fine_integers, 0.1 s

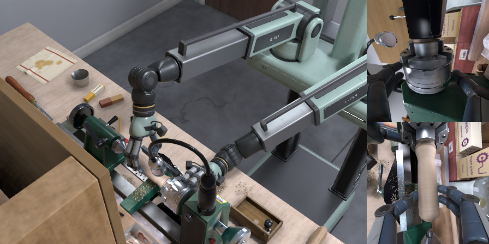R 796 -161 287, 37 32 -87, 92 0 39, 33, tips 0 -25 144, 12 25 146, -12 26 146. L 789 -4 277, 95 14 29, 28 11 -95, 100, tips 0 59 146, 12 -58 147, -12 -58 147. Camera 1221 403 1222, -49 -47 -74, -69 73 -1
79642,-16130,28711,20462,21809,7682,3349,0,-2515,14449,1151,2505,14603,-1152,2583,14575,78943,-429,27704,-10007,9274,-11515,9985,0,5921,14583,1152,-5775,14680,-1152,-5774,14680

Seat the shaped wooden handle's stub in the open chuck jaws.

79627,-15923,28786,20449,21820,7742,1857,0,559,13081,1151,-87,13607,-1151,115,13688,79462,-288,27742,-9838,9017,-11640,10023,0,5967,14566,1151,-5755,14664,-1152,-5754,14665
